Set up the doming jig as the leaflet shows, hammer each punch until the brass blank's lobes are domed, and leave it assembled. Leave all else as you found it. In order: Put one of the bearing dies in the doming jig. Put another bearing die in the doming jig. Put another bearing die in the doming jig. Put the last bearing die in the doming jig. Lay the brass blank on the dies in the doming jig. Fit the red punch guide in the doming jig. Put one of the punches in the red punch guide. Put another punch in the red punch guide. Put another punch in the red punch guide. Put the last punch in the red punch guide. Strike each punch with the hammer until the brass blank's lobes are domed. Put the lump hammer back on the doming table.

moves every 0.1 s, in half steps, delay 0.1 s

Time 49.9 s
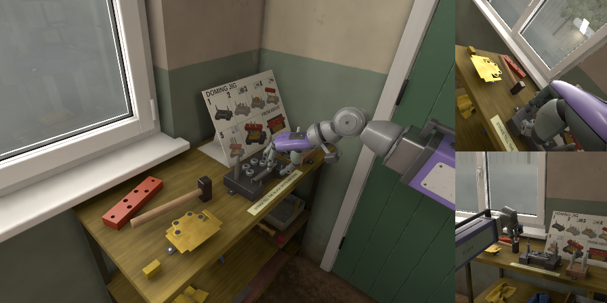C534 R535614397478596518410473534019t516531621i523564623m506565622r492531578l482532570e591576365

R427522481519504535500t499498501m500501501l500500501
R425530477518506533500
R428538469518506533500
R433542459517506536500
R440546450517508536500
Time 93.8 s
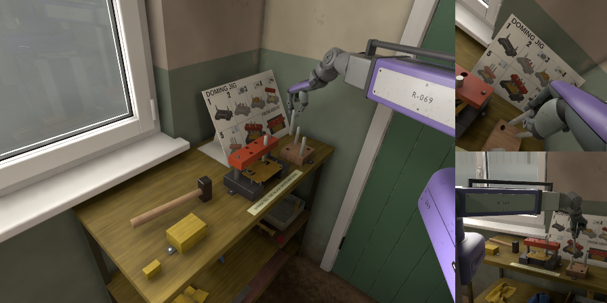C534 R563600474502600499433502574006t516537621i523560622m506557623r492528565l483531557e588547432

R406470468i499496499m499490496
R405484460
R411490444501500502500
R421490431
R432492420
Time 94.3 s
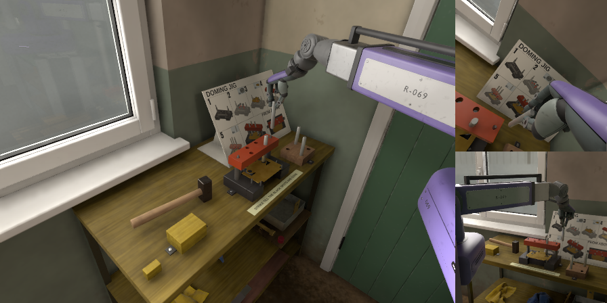C534 R542594465502600499433502574006t516538621i523560622m506556623r492528564l483531557e572544424

R445498421
R462508440
R478516464
R491512484t498512496
R498504496
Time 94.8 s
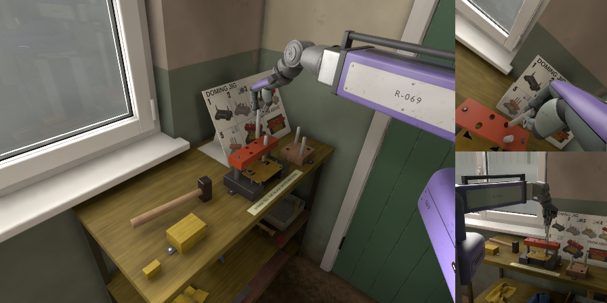C534 R528596448501600499433502574006t516538621i523560622m506556623r492528564l483531557e562545409

hold
hold
hold
hold
R503510501501500502500
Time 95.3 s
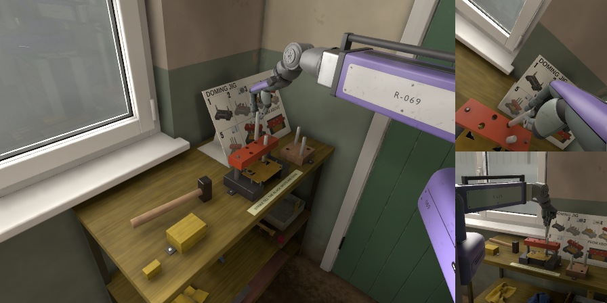C534 R528596448501600499433502574006t515538622i523560622m506556623r492528564l483531557e562545409

R504520500502500504500
R504522500502500504500
R502520499
R502526499
R500534500
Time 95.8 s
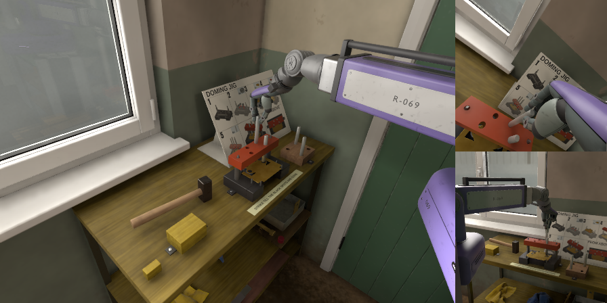C534 R529601448499600500433500574006t515538622i523560622m506556623r492528564l483531557e563551409

R500550500
R501562497
R501560497
R500544500
R500524500
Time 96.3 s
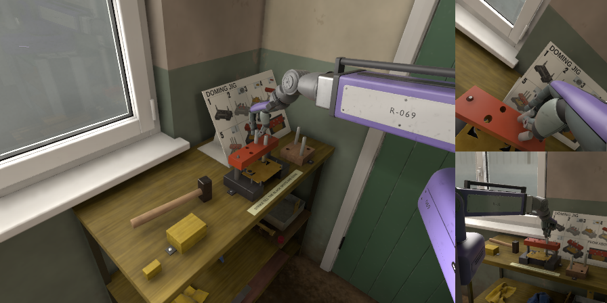C534 R529615448499600500433500574006t515538622i523560622m506556623r492528564l483531557e563562409

hold
R502498499t498511495
hold
hold
hold
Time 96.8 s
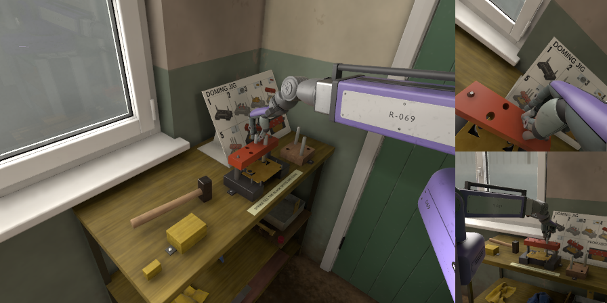C534 R529617448499600500433500574006t515538621i523560622m506556623r492528564l483531557e563563409

R500500500t499506498i500498500m500495498r500500499
Rt500500501i500501500m500501500r500500499
Rt500499500r499500500
Ri500501500r499500500
Rt500499500i500501500m500500499r500500499
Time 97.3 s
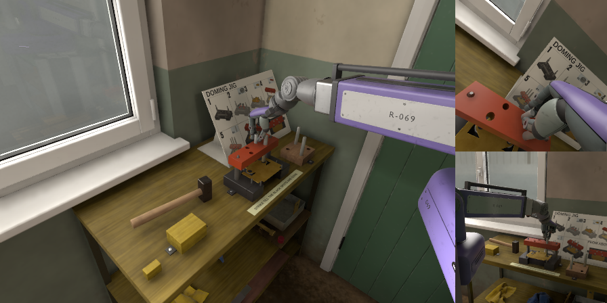C534 R529617448499600500433500574009t515536622i523561622m506558624r492528565l483531557e563563409

Rt500499500i500502500m500501500r500500499
Rt500495500i500506500m500505500r500500501l500500501
Rt500493500i500507500m500510500r500501506l500500502
Rt500495500m500507499l500500508
Rt500497500i501502500r499503507l500500508
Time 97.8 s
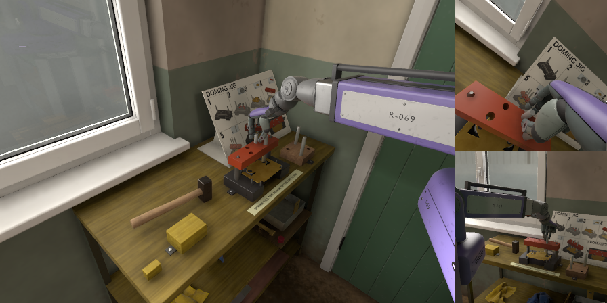C534 R529618448499600500433500574020t515531622i523567623m506565623r492528568l483531558e563563409

Rm501500500r499502508l500501509
Ri500499500r499501503l500502507
Ri500498500r500501503
Rr500501502
Rl500501502
Rl500500502
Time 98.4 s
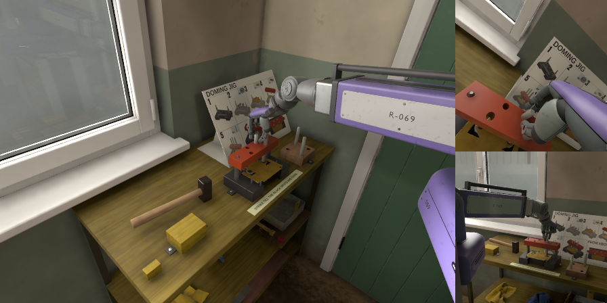C534 R529618448499600500433500574022t515529622i524566623m507566623r491532578l482532570e563563409

hold
R502486499l500500501
R502464499
R512450508500498500500
R529448522500494500500
R549468540499492498500
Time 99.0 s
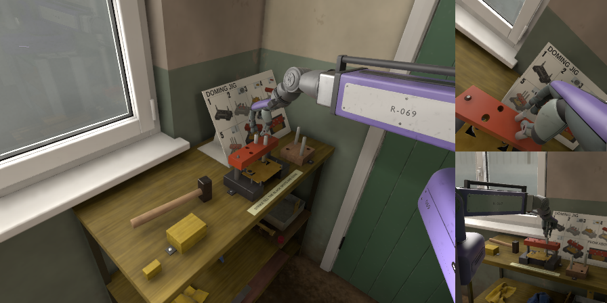C534 R532609450499600500431500573022t515529622i524566623m507566623r491532578l482532570e566556411

R566500553499492498500
R573522560500494500500
R575528560500494500500
R578526561499494498500
R578526561499492498500
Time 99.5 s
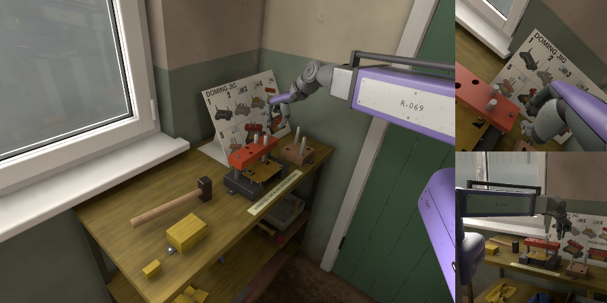C534 R550613466500600499427501568022t515529622i524566623m507566623r491532578l482532570e581559426

R576526561499492498500
R578526562501494497500
R575526560501494497500
R572524557499494498500
R559520547499494498500
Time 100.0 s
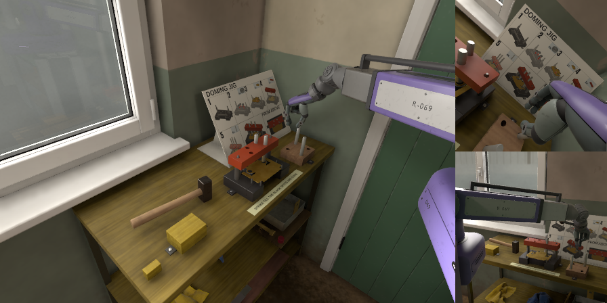C534 R569619480501600499423501564022t515529622i524566623m507566623r491532578l482532570e594564440

R539512531
R521506515
R509502505
hold
hold
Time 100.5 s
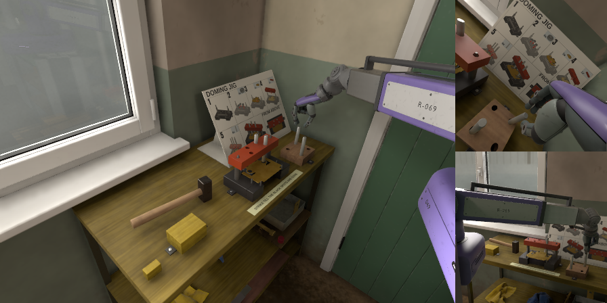C534 R576622486501600498422502562022t515529622i524566623m507566623r491532578l482532570e602567448

R500500500
R499514503
R499528503
R499532503502498499500
R500526500
R499514498
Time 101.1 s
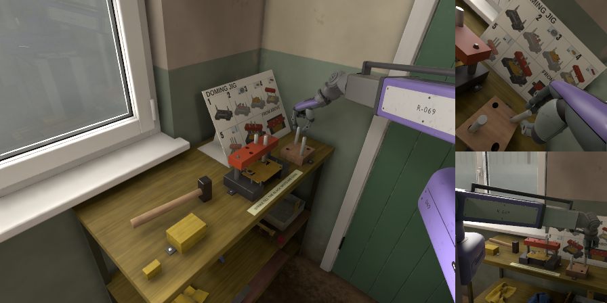C534 R576628487502600499421502561022t515529622i524566623m507566623r491532578l482532570e602572449

R499504498
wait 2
Rt500503500i500499500m500496500
Rt500505500i500497500m500494500
Rm500494500
Rt500504500i500497500m500494500
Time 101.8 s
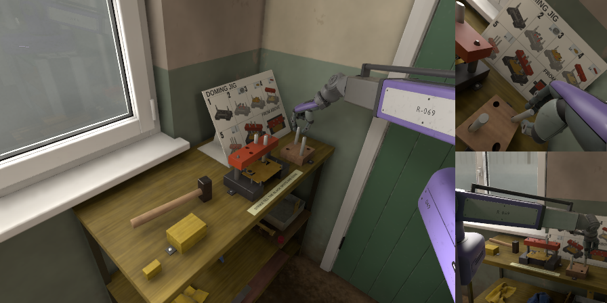C534 R576629487502600499421502561018t515531622i524565623m507563623r491532578l482532570e602573449

Rt500504500i500497500
Ri500497500
Rt500504500i500497500
Rt500499500i500496499
Rt500503499i500499500m500497499
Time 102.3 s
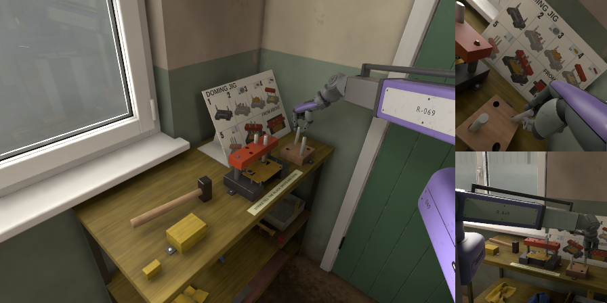C534 R576629487502600499421502561008t515536622i524561623m507558623r491532578l482532570e602573449

Rt501509496i499497499m499494497r500499497l501500498
Rt502515494i499495499m499492497r500499496l502499496
Rt502515494i499493498r500499496
Rt501508497i499495499m500496498r500499496l502499496
Ri498494499m500498499r500499496l501499496
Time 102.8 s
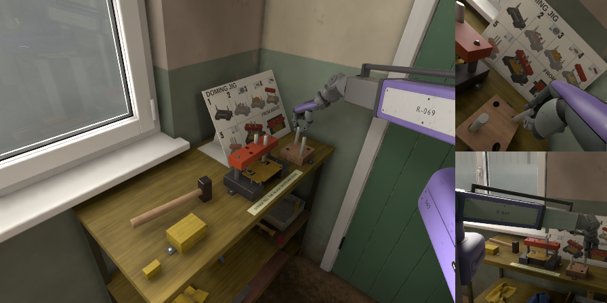C534 R576629487502600499421502561004t515539621i524561622m506554622r492531575l483531566e602573449

Rr500499496l501499496
Rt500508497i499493498m500497499r500499496l501499496
Rr500499496l501500497
R499484498
R499458498r500499496l500500498
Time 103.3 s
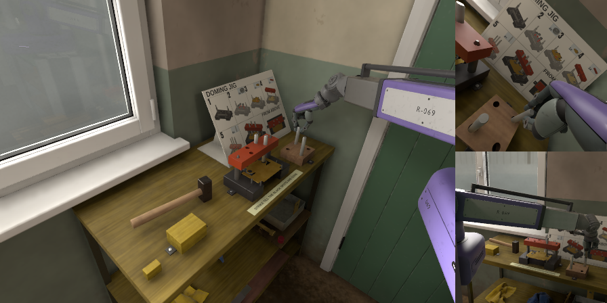C534 R576629487502600499421502561005t515538621i524560622m506554622r492529570l484530560e602572449

R499430498
R496406495r500500496l500501498
R478408479t501510496r500500496
R449426456t501512496i498492498m500496498
R429442439t502513495m500495498r500500497
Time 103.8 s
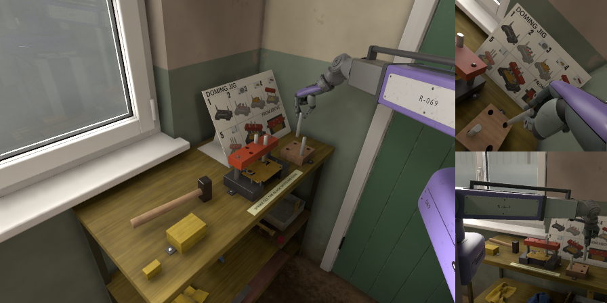C534 R574611485502600499421502561004t515538621i524560622m506554622r492529566l483531557e600558447

R422450433i498491498
R423454431
R421456431499500503500t501512495
R422456433
R422454433
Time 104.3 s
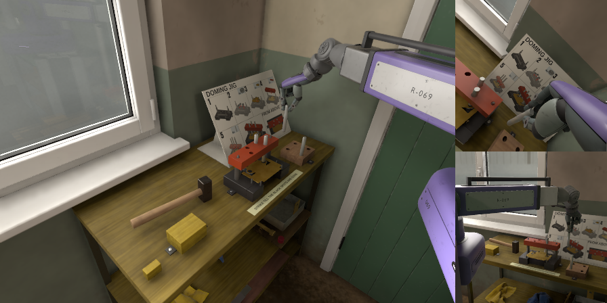C534 R555598468502600499421502562004t515538621i524560622m506554622r492529565l483531557e585546430

R423454431
R423454431
R424460432
R422466433t501511496i499492498m499497498
R426494438
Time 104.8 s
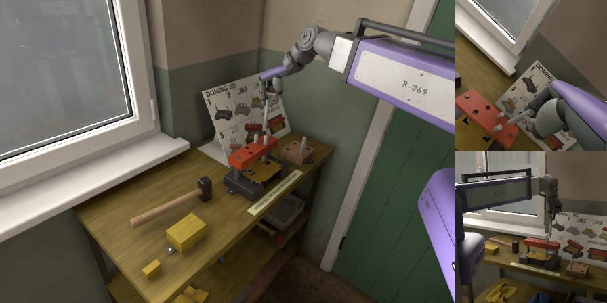C534 R534586451502600499421502562004t515538621i524560622m506554622r492529565l483531557e568537414

R439536448
R462560466i498493498m500497499
R485554485
R496534495
R502514499
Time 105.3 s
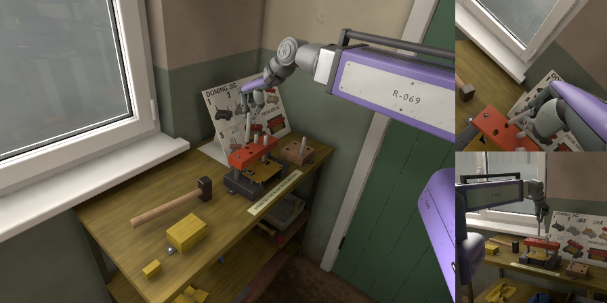C534 R520595439502600499421502562004t514538621i524560622m506554622r492529565l483531557e558545405

hold
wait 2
R500498500
R500500500
R503508501504500498500
R505518502506500500500
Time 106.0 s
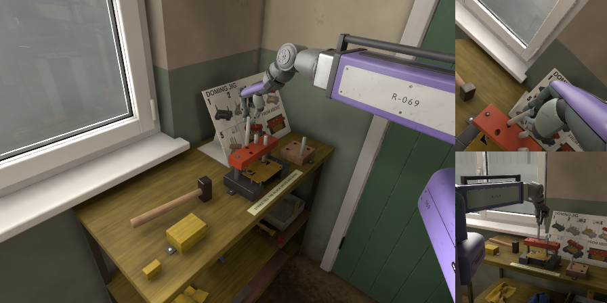C534 R520596439501600499421502561004t514538621i524560622m506554622r492529565l483531557e558546405

R504520500
R502520499502500499500
R500526500
R500534500t503510496m500498499
R502550499
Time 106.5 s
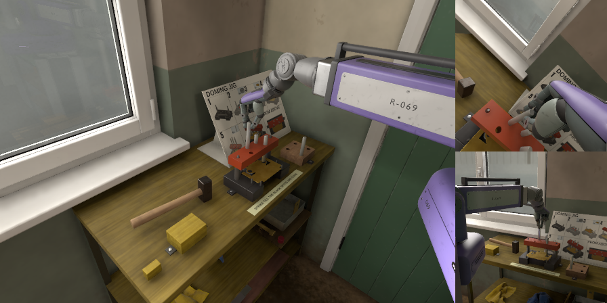C534 R521603440502600502421500561004t514538621i524560622m506554622r492529565l483531557e558552404

R502564499
R500560500t502511496
R500542500
R502522499t502512496i499492498m500497499
hold
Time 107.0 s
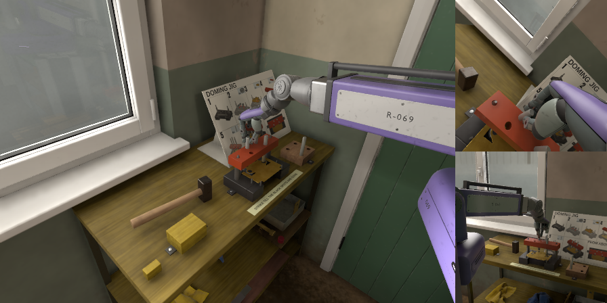C534 R521616440502600502421501561004t515538621i524560622m506554622r492529565l483531557e558561404

hold
Rt502510496i498493498m500498499
Rt502507497i499495499m500499499
R499500498t501502499i500498500r500500499l501500500
Rt500499500i501500500m500501500r500501500l499500500
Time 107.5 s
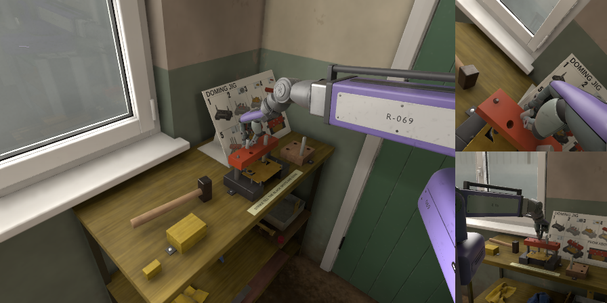C534 R521617440502600502421500562004t515538622i524559622m506554623r492529565l483531557e558562404

R500500500i500501500r499500500l500500501
Ri500501500m500501500r499500500l500500501
Rt500499500i499501500m500502500r500499500l501500500
Rt500497500i499503501m500504500
Rt500493500i500507500m500511500r500500503l500500504
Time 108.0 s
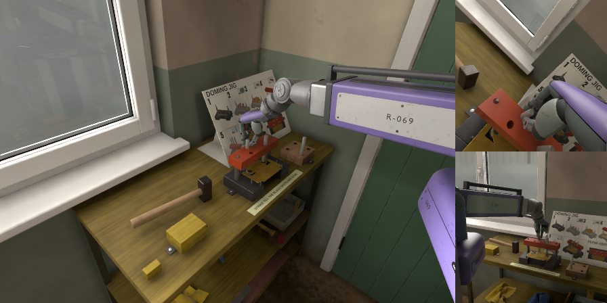C534 R521618440502600502421500562008t514536622i524561623m506555622r492529565l483531557e558563404

Ri500510500m500514500l500499506
Ri500504500m500509500r499502509l499501507
Ri500499499m500502500l500500507
Rt501499500r500502506l500502508
Ri500498500r500501504
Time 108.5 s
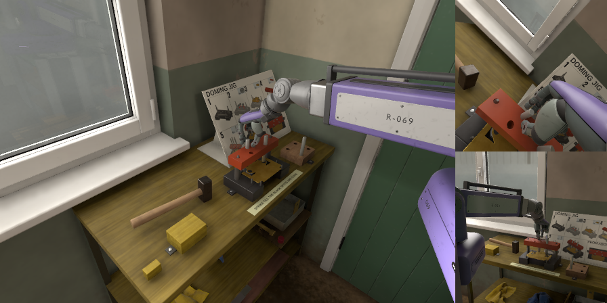C534 R521618440502600502421500562024t514529622i524568623m506568622r491530573l482531564e558563404

Rr500501503
Rl500501502
Rl500501502
hold
R502496499l500500501
R502480499
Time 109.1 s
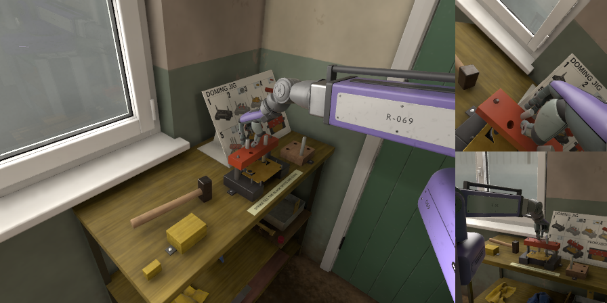C534 R521617440502600502421500562023t515529622i524566623m506566622r491531578l482532570e558562404

R503458501
R521448509500496500500
R548450521498492501500
R572470532498492501500
R587494541498494501500
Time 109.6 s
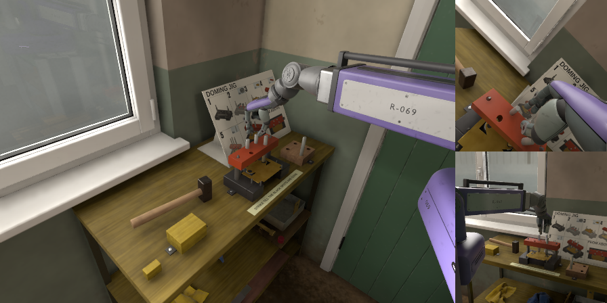C534 R530607444501600501419500558023t515529622i524566623m506566622r491531578l482532570e566554408

R594512543499494498500
R595516545499494498500
R595516545499494498500
R595516545500494500500
R595516545500494500500
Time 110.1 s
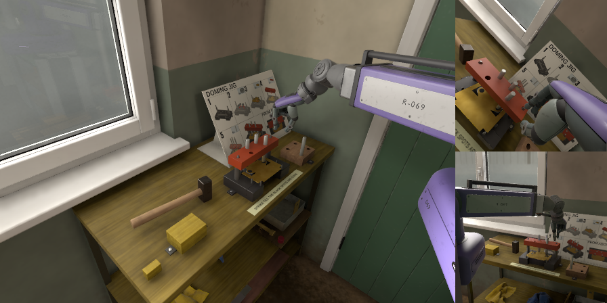C534 R552610454501600501416501554023t515529622i524566623m506566622r491531578l482532570e582556417

R591518542497494499500
R587528541497494499500
R578538536499492498500
R554538525
R524534511499496498500
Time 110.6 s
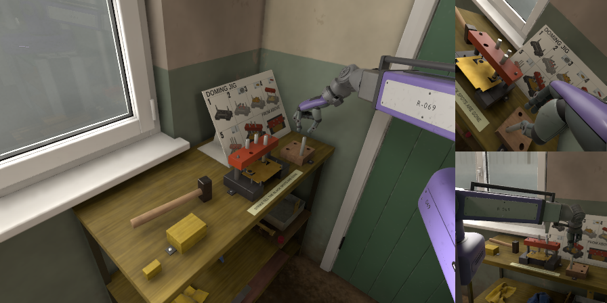C534 R576619465501600500412501548023t515529622i524566623m506566622r491531578l482532570e604564431

R505522502
R502510499
hold
hold
hold
R498514501
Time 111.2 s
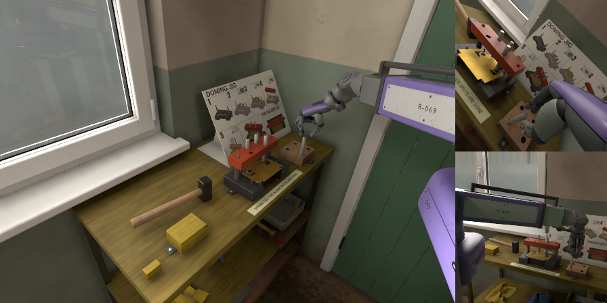C534 R577622466501600499412502547023t515529622i524566623m506566622r491531578l482532570e605566432

R496530502
R496534502
R497526499
R499514498
hold
